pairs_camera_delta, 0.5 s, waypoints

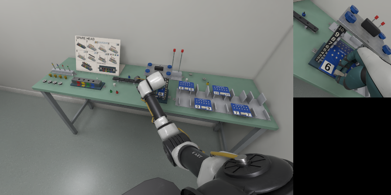R 55 -36 845, 0 64 77, 22 -75 62, 9, tips 15 35 125, 24 59 126, 6 59 125, -10 43 56, -22 42 51. Base. Head -28 45. Camera 713, 0 -70 -71

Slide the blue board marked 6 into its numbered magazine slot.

position x=+2 y=-8 z=+9 rotation rx=+0.5 ry=+0.1 rz=-0.1 grip=-9 thumb thumb_x=+2 thumb_y=+17 thumb_z=-5 index index_x=-1 index_y=-7 index_z=-2 middle middle_x=-1 middle_y=-8 middle_z=-4 ring ring_x=+0 ring_y=-1 ring_z=+0 little little_x=+1 little_y=+0 little_z=+0 | base forward=+0 left=+0 turn_left=+0.0
